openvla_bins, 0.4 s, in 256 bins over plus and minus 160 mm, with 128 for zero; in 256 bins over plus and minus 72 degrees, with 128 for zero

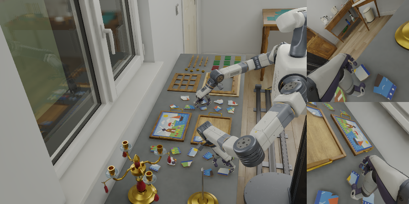R 328 27 1975, 9 84 53, -96 21 -16, 37, tips 15 11 113, 15 83 114, 6 44 74, -10 40 66, -21 39 60. L 352 335 1487, 9 84 53, -81 -25 53, 40, tips 15 -9 117, 15 -85 117, 6 -43 74, -10 -40 66, -21 -40 60. Base. Camera 1126, -9 -84 -53

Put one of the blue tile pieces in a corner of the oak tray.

129 130 130 128 128 128 99 128 128 128 128 128 128 128 128 128 128 128 128 128 128 128 128 129 129 128 128 128 107 128 128 128 128 128 128 128 128 128 128 128 128 128 128 128 128 128 128
